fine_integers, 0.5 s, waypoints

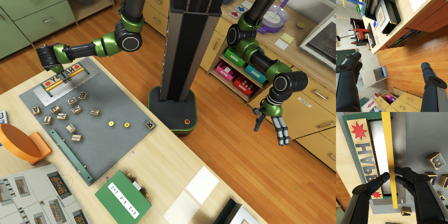R 132 -683 72, 0 0 -100, 72 70 0, 8, tips 0 -13 145, 12 13 147, -12 13 147. L 495 295 251, 77 14 -62, -61 -9 -78, 126, tips 0 75 145, 12 -74 147, -12 -74 147. Base. Camera 679 -203 869, -41 10 -91, 2 99 10
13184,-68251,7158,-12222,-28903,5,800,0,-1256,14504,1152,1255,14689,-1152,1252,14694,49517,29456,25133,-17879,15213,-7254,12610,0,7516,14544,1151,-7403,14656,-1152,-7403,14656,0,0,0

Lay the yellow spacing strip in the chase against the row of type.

13167,-68270,5467,-12424,-29428,425,0,0,-418,14161,1152,494,14418,-1152,491,14425,49506,29443,25141,-17895,15218,-7254,12610,0,7519,14542,1151,-7410,14652,-1152,-7410,14652,14,10,2
